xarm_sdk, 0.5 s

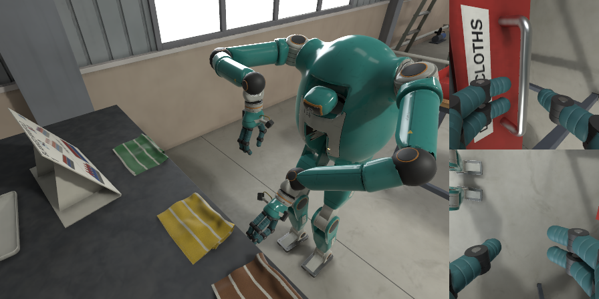R 414 -62 960, 3 5 -100, 99 14 4, 45, tips 0 -31 146, 12 30 147, -12 30 147. L 574 143 778, 70 -1 -72, -72 -1 -70, 26, tips 0 22 145, 12 -21 146, -12 -21 146. Base. Camera 939 517 1513, -46 -67 -59, -81 59 -4
right.set_servo_cartesian([414.3, -62.3, 960.1, 178.0, -2.9, 98.3])
right.set_gripper_position(302)
right.move_thumb(0.0, -31.4, 145.6)
right.move_index(11.5, 30.4, 146.6)
right.move_middle(-11.5, 30.5, 146.6)
left.set_servo_cartesian([574.0, 142.6, 778.1, -135.9, -0.7, -90.0])
left.set_gripper_position(175)
left.move_thumb(0.0, 22.1, 145.2)
left.move_index(11.5, -20.8, 146.2)
left.move_middle(-11.5, -21.1, 146.1)
base.move(0.0, 0.0, 0.0)

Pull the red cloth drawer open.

right.set_servo_cartesian([414.3, -62.3, 959.9, 178.0, -2.9, 98.3])
right.move_thumb(0.0, -32.2, 144.9)
right.move_index(11.5, 30.3, 146.7)
right.move_middle(-11.5, 30.3, 146.7)
left.set_servo_cartesian([583.3, 142.5, 768.4, -135.9, -0.7, -90.0])
left.set_gripper_position(179)
left.move_thumb(0.0, 21.7, 145.3)
left.move_index(11.5, -21.5, 146.3)
left.move_middle(-11.5, -21.4, 146.2)
base.move(0.1, 0.0, 0.0)
